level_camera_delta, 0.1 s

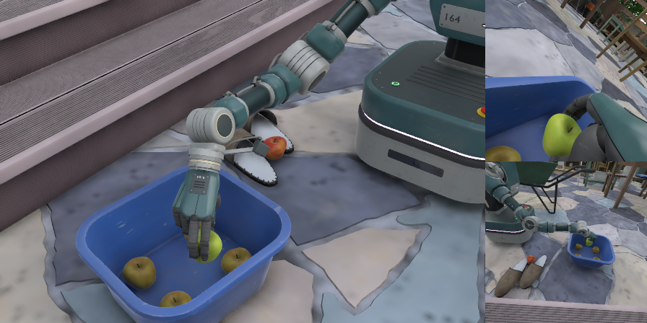R -73 735 727, -3 99 -13, -19 -14 -97, 54, tips 15 12 124, 24 81 125, 6 80 125, -10 42 56, -22 42 51. Camera 872, 0 60 80, 100 0 0

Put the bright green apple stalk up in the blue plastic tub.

R503543497500492500485t501518497i499490499m500490498r500499501l500500500
